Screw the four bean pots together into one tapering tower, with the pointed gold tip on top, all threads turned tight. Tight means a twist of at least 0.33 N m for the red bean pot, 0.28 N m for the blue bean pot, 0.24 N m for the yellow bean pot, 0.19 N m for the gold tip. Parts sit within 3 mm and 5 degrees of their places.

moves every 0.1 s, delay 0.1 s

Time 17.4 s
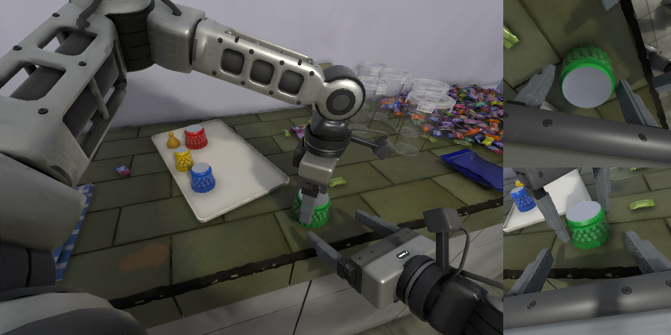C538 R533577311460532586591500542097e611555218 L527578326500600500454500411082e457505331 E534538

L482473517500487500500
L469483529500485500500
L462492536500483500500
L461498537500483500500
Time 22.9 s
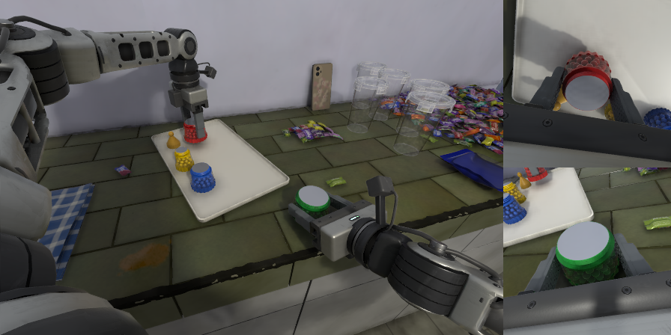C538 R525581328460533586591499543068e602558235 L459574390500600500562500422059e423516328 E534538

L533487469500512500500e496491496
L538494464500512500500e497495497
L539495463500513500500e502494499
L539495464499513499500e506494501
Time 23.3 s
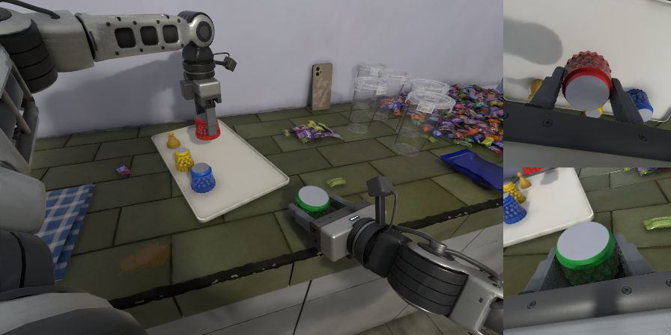C538 R525581328460533586591499542068e602558235 L472567378499600501547501412059e422512326 E534538

L539495464499512499500e510492502
L539496464499512500500
L540496463500513500500e518482501
L539496464500513500500e524471498
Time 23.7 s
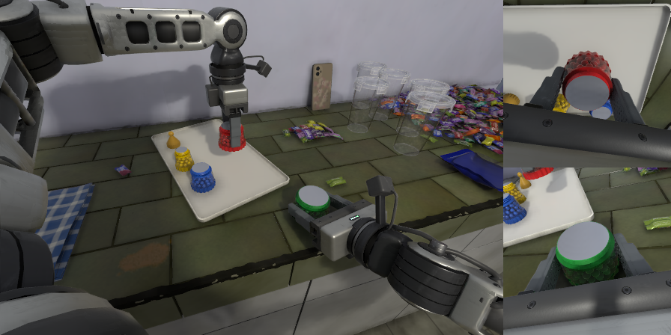C538 R525581328460533586591500542068e602557235 L488565362499600500529501404059e426508327 E534538

L538495464500512500500e528468495
L538495464499512500500e530471494
L538495464499512499500e532476494
L538495465500512499500e532481495
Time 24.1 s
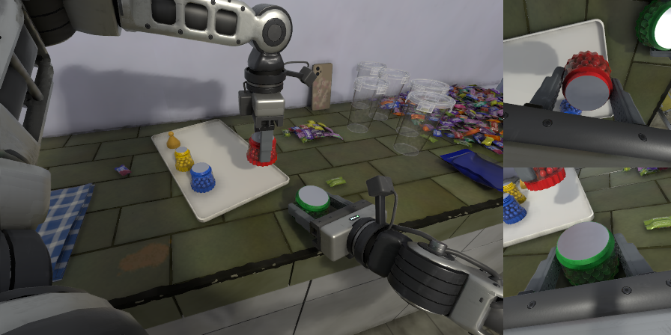C538 R525581328460533586591500543068e602557235 L505563346499600500510501401059e438496325 E534538

L537496466500512500500e532487496
L532496470500513500500e528492497
L526497476499513500500e522496498
L519497483499512499500
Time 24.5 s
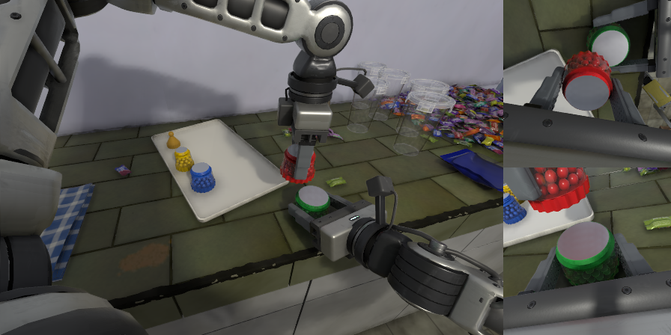C538 R525581328460533586591500543068e602558235 L520562332499600501492501400059e451489323 E534538

L513498488500511499500
L506499494500507500500
hold
hold
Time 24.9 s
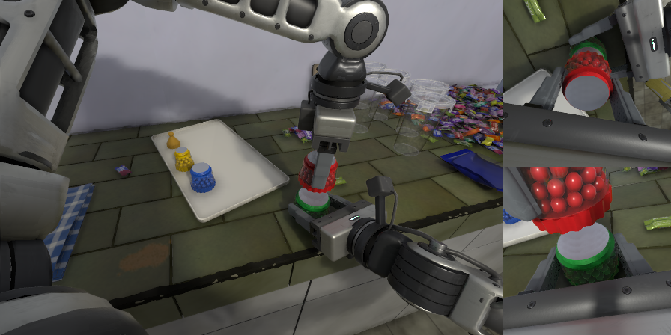C538 R525581328460533586591499542068e602558235 L526561326500600500476500403059e457489323 E534538

hold
hold
L500506499
L500512499500500499500
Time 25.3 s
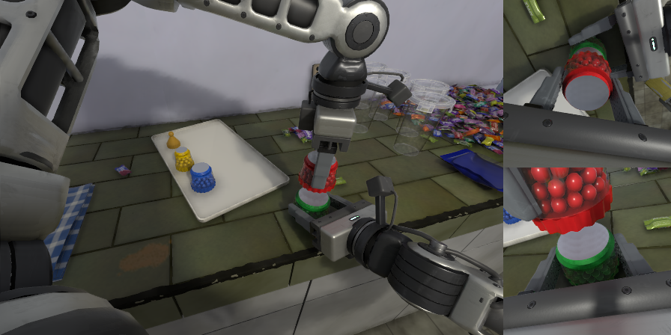C538 R525581328460533586591499543068e602558235 L527561326500600500476500403059e457489323 E534538

L501515499
L500516499
L500515499
L500512500
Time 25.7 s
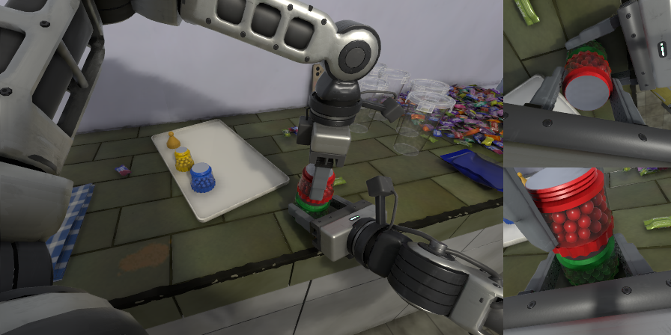C538 R525581328460533586591500543068e602558235 L527568325500600500476500403059e457491324 E534538

L501507500
L500504500
hold
hold
L500502500500515500500
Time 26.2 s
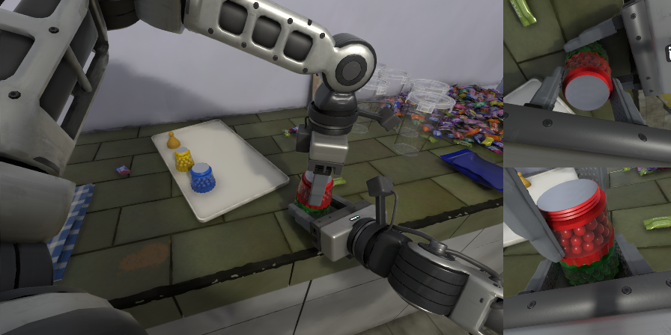C538 R525581328460533586591499542068e602558235 L527570325500600500476500403059e458493325 E534538

L500502499500532500500e499505503
L500502499500544500500
L500502499501550500500
L500502500500553500500e497511506
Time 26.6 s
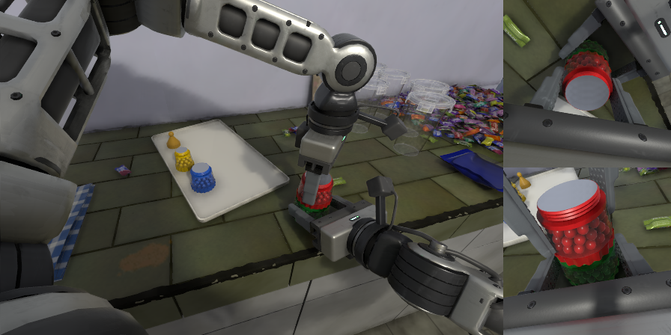C538 R525581328460532586591499542068e602558235 L527570325500600500441500420059e457495326 E534538

L500502500500554500500
L500502499500555500500
L500502499500555500500e498509504
L499502499500554500500
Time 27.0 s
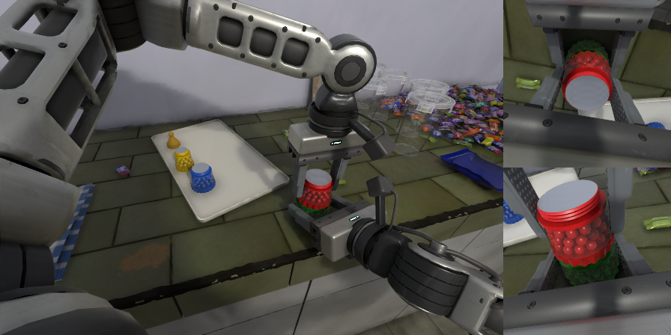C538 R525581328460533586591499542068e602558235 L527571325500600500401500486059e456500329 E534538

L499502499500554500500
L499502499500555500500e498509504
L499502500500555500500
L499502500500554500500
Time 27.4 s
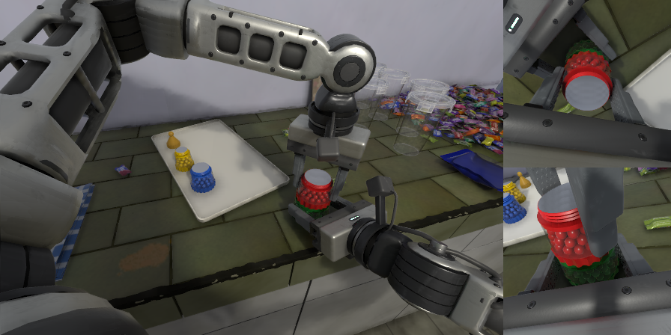C538 R525581328460533586591499543068e602557235 L527571325500600501421500561059e456503330 E534538

L499501500500554500500e499506502
L499501500500555501500
L499501500500555501500
L499501500500553500500
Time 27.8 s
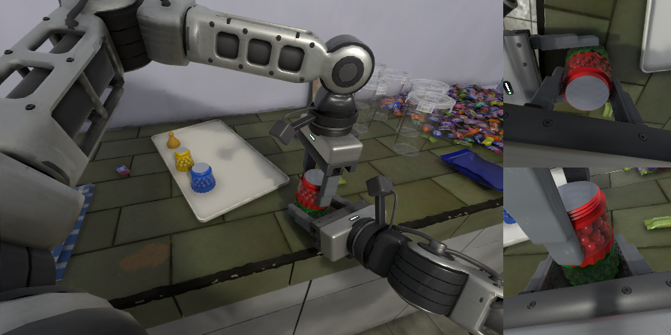C538 R525581328460533586590500543068e602557235 L527571325501600500490500600059e455506331 E534538

L499501500500553500500e499506502
L499501500501554501500
L500501500501554501500
L500501500500554500500e500505501
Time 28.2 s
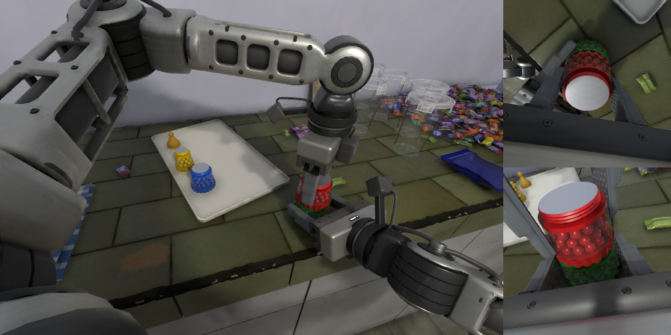C538 R525581328460533586590499543068e602558235 L527571325501600500565500576059e455510332 E534538

L500501501500554500500
L500501500501553500500
L500501500501553500500e498506502
L500501500500554500500
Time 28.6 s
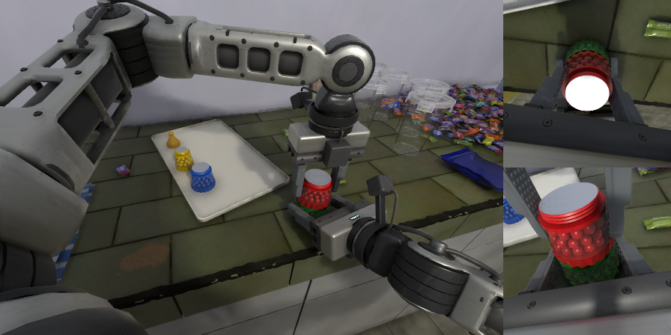C538 R525581328460533586591499542068e602557235 L527571325500600500600500507059e455512333 E534538

L500501500500554500500e500504501
L500501500500554500500
L500500500500553500500
L500500500500546500500e499504501
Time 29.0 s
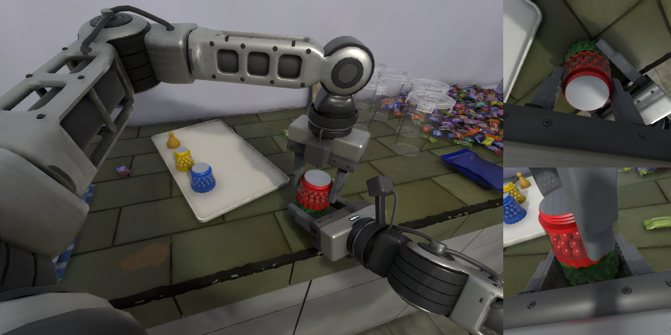C538 R525581328460533586591500542068e602558235 L527571325500600500574500433059e455515334 E534538

L500501500500537500510
L500500500500522500500
L500500500500508500500
hold
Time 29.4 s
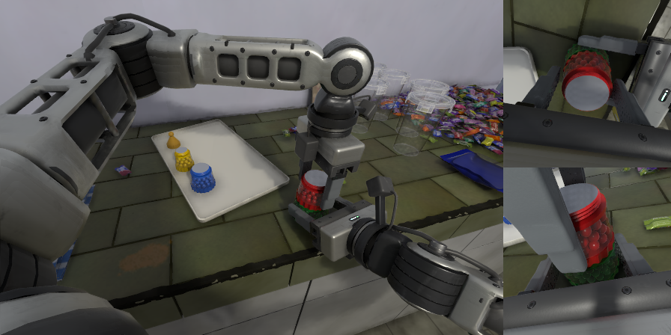C538 R525581328460533586591500542068e602558235 L527571325500600500529500404069e455517334 E534538

L500500500500497500500
L500500500500484500500
L500500500500470500500e500495499
L500500500500457500500
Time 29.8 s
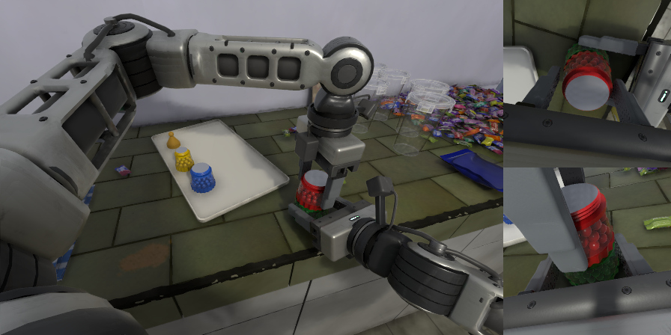C538 R525581328460533586591500542068e602558235 L527571325500600500537500407069e455517334 E534538

L500500500500449500500
L500501500500446500500e499495499
L501500500500446500500
L501499500500446500500e500492498
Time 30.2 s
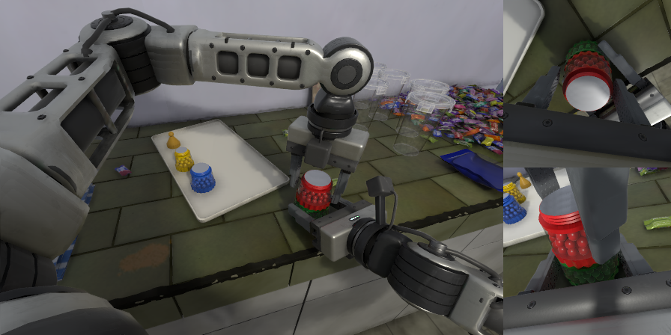C538 R525581328460533586591500543068e602558235 L527572325500600500589500454069e455514334 E534538

L500500500500446500500
L500500500500445500500
L500500500500445500500e500493498
L500500500500446500500
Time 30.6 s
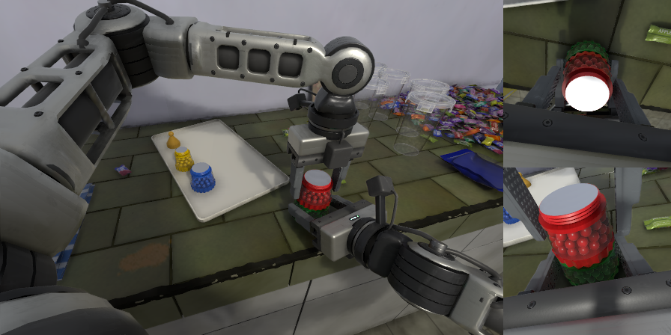C538 R525581328460533586591500542068e602557235 L527571325500600500594500533069e455512333 E534538

L500500500500446500495
L500500500500446500500e500493498
L499500500500447500500
L500500500500453500500
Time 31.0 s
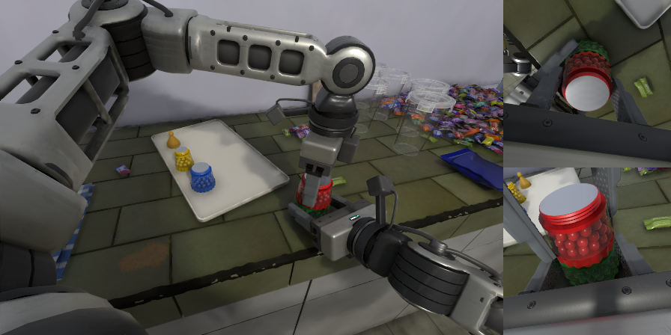C538 R525581328460533586591500543068e602557235 L527571325500600500541500591064e455509332 E534538

L500500500500462500500e500494498
L500500500500478500500
L500500500500492500500
hold
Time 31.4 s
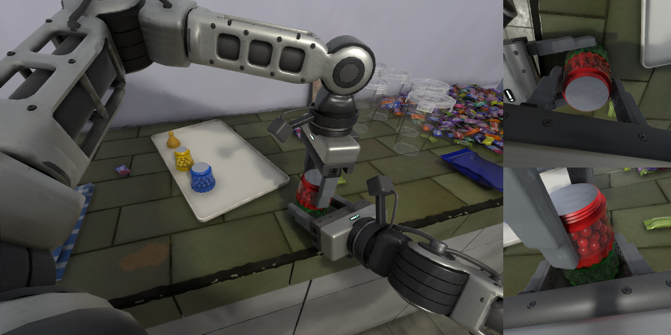C538 R525581328460533586591500542068e602557235 L527571325500600500487499599064e455506331 E534538

L500500500500500499495
hold
L500500500500500500495
hold
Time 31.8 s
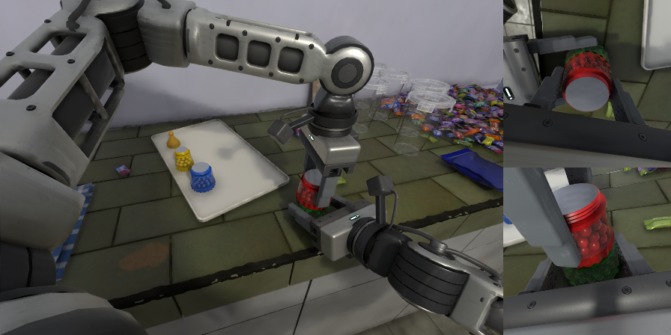C538 R525581328460533586590500543068e602557235 L527571325501600500486500599060e455507331 E534538

L500500500500503500500
L500500500500515500500
L500500500500529500500
L500500500500540501500e500505502
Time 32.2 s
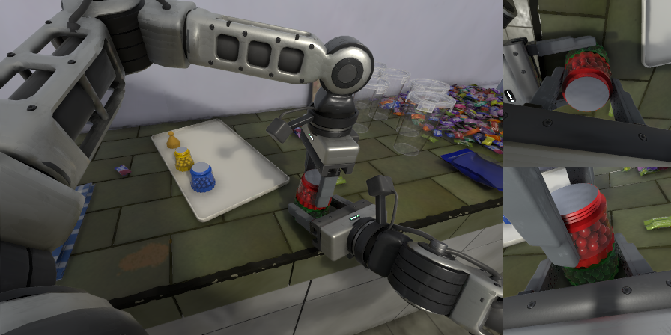C538 R525581328460533586591500542068e602557235 L527571325501600500495500600060e455507332 E534538

L500500500500546501500
L500500499500544500500e500503501
L500500500500536500500
L500500500500521500500
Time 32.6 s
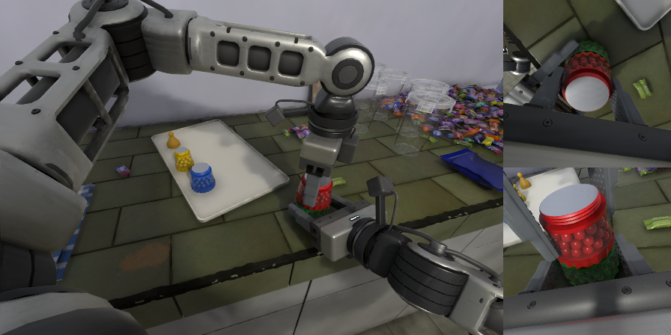C538 R525581328460533586591500542068e602558235 L527571325500600500555500584060e455510332 E534538

hold
L500500500500501500500
hold
L500500500500504500500
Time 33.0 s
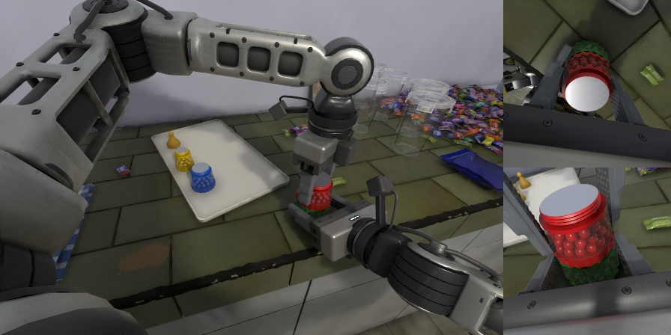C538 R525581328460533586591500542068e602558235 L527571325500600500569500572060e455510333 E534538

L500500500500523500500
L500500500500540500500
L500500500500530500500
Le501497499
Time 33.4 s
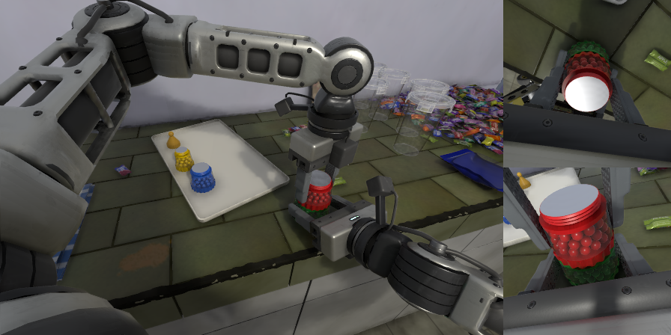C538 R525581328460533586591500542068e602558235 L527571325500600500588500547060e455512333 E534538

hold
hold
L500500499500523500500
L500500499501542500500
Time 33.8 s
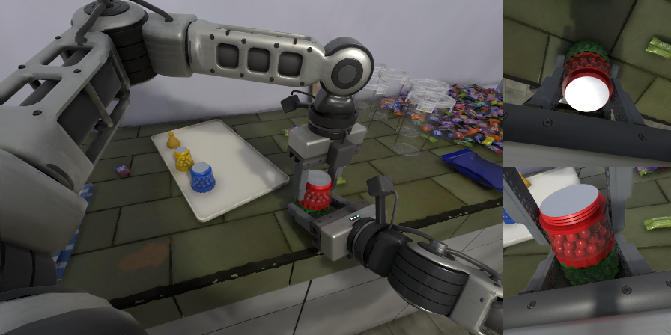C538 R525581328460533586591500542068e602557235 L527571325500600500592500539060e455511333 E534538

L500500500500532500500
hold
hold
hold
